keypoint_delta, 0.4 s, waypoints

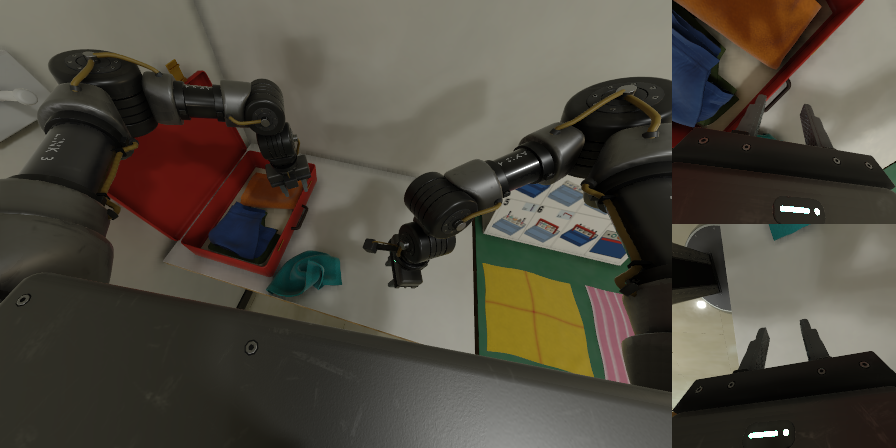R 144 564 201, -8 100 5, -2 -5 100, 44. L -124 540 461, 4 99 16, 96 -8 27, 49. Base. Head 10 58. Camera 1501, 0 85 53, 100 0 0

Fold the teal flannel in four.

R497514500492499498490500498 L510502432479502513510501457 B500500500
